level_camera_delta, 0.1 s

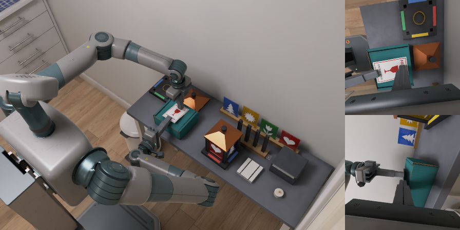R -117 1315 915, 52 9 85, -5 100 -7, 0. L -59 1314 987, 0 100 0, 64 0 77, 0. Base. Camera 1405, -6 81 58, 100 7 0

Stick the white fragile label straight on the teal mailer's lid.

R500500500500500500499 L500506500501500500500 B500500500
